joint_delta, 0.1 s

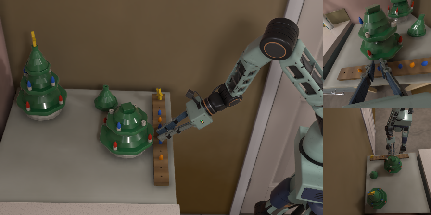R joints -9 36 -27 133 -48 -53 26, 571 -15 71, 75 28 -60, 35 -94 0, 19. Torso joints 418. Camera 434 1155 1269, 9 -73 -67, -98 -18 6

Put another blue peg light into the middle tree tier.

R502514503497508492494500
